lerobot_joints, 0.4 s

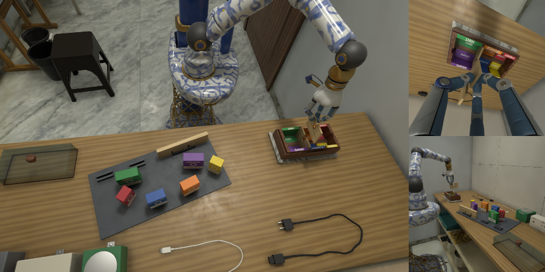R joints 96 -44 117 83 41 67 -64, 457 383 980, 16 7 -99, 14 99 9, 2, tips 0 -14 146, 7 4 146, -5 4 147. Torso joints 483. Base. Camera 842 -129 1610, -49 12 -87, 14 99 6
{"j1.pos": 96.2, "j2.pos": -44.3, "j3.pos": 116.7, "j4.pos": 83.0, "j5.pos": 41.0, "j6.pos": 67.2, "j7.pos": -63.7, "grip.pos": 2, "thumb_x.pos": 0.0, "thumb_y.pos": -13.9, "thumb_z.pos": 146.3, "index_x.pos": 6.5, "index_y.pos": 3.6, "index_z.pos": 146.1, "middle_x.pos": -5.0, "middle_y.pos": 3.6, "middle_z.pos": 146.5, "t1.pos": 483.3, "forward.pos": 0.0, "left.pos": 0.0, "turn_left.pos": 0.0}

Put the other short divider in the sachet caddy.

{"j1.pos": 105.2, "j2.pos": -54.6, "j3.pos": 124.9, "j4.pos": 61.9, "j5.pos": 45.6, "j6.pos": 78.2, "j7.pos": -61.6, "grip.pos": 0, "thumb_x.pos": 0.0, "thumb_y.pos": -5.7, "thumb_z.pos": 142.5, "index_x.pos": -3.9, "index_y.pos": -2.6, "index_z.pos": 139.3, "middle_x.pos": 6.3, "middle_y.pos": -3.2, "middle_z.pos": 139.1, "t1.pos": 483.4, "forward.pos": 0.0, "left.pos": -0.1, "turn_left.pos": 0.0}
